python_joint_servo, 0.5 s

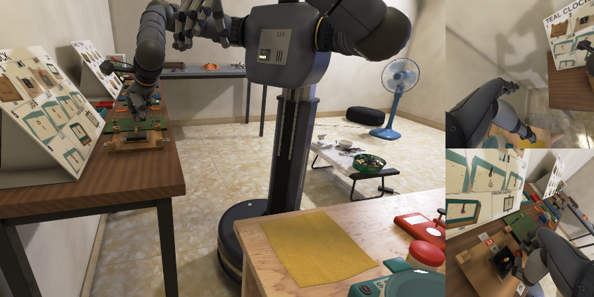R joints 99 11 -118 71 -88 103 -25, 579 -155 923, 0 0 -100, -17 -99 0, 7, tips 18 31 107, 18 61 108, 6 45 62, -10 43 56, -22 41 51. L joints 87 33 -54 97 58 -103 50, 591 156 1153, 0 0 -100, -100 0 0, 96, tips 15 12 123, 21 -106 124, 4 -106 125, -13 -107 122, -28 -104 102. Torso joints 677. Base. Camera 946 544 1166, -67 -63 -40, -69 72 2
right.servo_j([1.736, 0.199, -2.057, 1.237, -1.528, 1.795, -0.441])
right.gripper.move(0.007)
right.move_thumb(0.018, 0.031, 0.107)
right.move_index(0.018, 0.061, 0.108)
right.move_middle(0.006, 0.045, 0.062)
right.move_ring(-0.010, 0.043, 0.056)
right.move_little(-0.022, 0.041, 0.051)
left.servo_j([1.512, 0.576, -0.940, 1.699, 1.009, -1.806, 0.866])
left.gripper.move(0.096)
left.move_thumb(0.015, 0.012, 0.123)
left.move_index(0.021, -0.106, 0.124)
left.move_middle(0.004, -0.106, 0.125)
left.move_ring(-0.013, -0.107, 0.122)
left.move_little(-0.028, -0.104, 0.102)
torso.move(0.677)
base.move(0.000, 0.000, 0.000)

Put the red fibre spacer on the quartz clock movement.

right.servo_j([1.733, 0.171, -2.090, 1.233, -1.581, 1.722, -0.547])
right.gripper.move(0.000)
right.move_thumb(0.017, 0.036, 0.104)
right.move_index(0.019, 0.055, 0.105)
right.move_ring(-0.010, 0.044, 0.056)
right.move_little(-0.021, 0.041, 0.052)
left.servo_j([1.508, 0.578, -0.941, 1.701, 1.008, -1.803, 0.867])
torso.move(0.679)
